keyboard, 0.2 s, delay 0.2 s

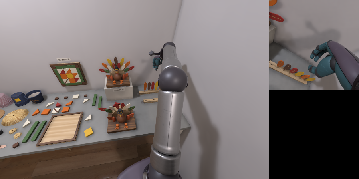R 177 401 760, -1 100 7, -16 -7 98, 19, tips 15 30 125, 24 64 125, 6 64 125, -10 40 66, -21 39 59. Base. Head -20 40. Camera 681, 0 64 77, 100 0 0

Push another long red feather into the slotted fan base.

> f36 x1
